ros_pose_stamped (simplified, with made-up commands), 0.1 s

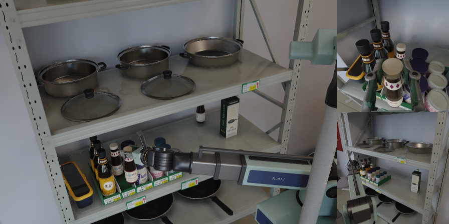R 542 591 248, 91 32 -28, 33 -94 0, 34. Base. Camera -533 889 1075, 78 -36 -51, -44 -89 -5
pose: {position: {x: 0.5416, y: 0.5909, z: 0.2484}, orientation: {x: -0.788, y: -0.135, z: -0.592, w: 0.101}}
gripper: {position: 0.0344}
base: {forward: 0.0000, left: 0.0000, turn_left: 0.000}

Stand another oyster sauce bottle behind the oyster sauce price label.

pose: {position: {x: 0.6064, y: 0.6142, z: 0.2434}, orientation: {x: -0.774, y: -0.190, z: -0.587, w: 0.142}}
gripper: {position: 0.0003}
